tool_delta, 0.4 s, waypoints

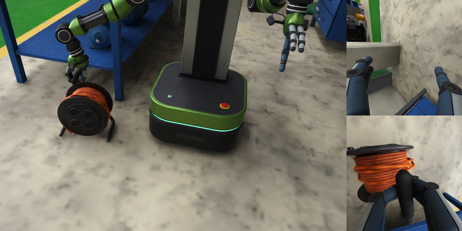R -410 733 1163, -27 96 1, -96 -27 4, 0, tips 0 -3 144, 12 1 143, -12 1 143. L 381 377 805, -16 64 -75, 14 77 63, 126, tips 0 75 145, 12 -74 147, -12 -74 147. Camera 1042, 4 61 79, 100 -7 0

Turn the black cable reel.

R500457439514500500500t500527481i500484490m500483490 L498501500500500500500
